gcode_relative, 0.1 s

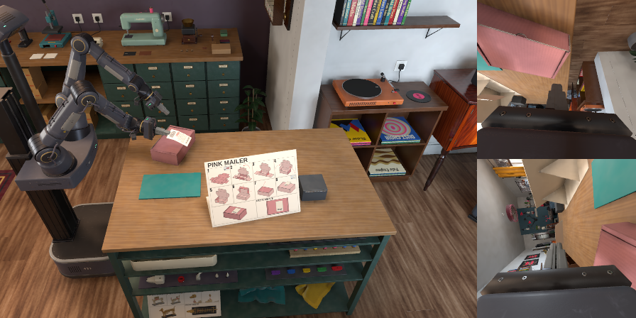R 603 -58 197, 95 -28 -16, -16 4 -99, 0. L 581 158 183, 63 -10 -77, 16 99 0, 0. Base. Camera 839 -1484 1249, 7 75 -66, 100 -8 1

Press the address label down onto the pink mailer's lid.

T1 G91 G1 X-9.8 Y22.0 Z-11.4 A0.0 B-0.2 C-1.2 S0.0
T2 G91 G1 X10.5 Y-17.1 Z-0.3 A0.6 B4.7 C-1.7 S0.0
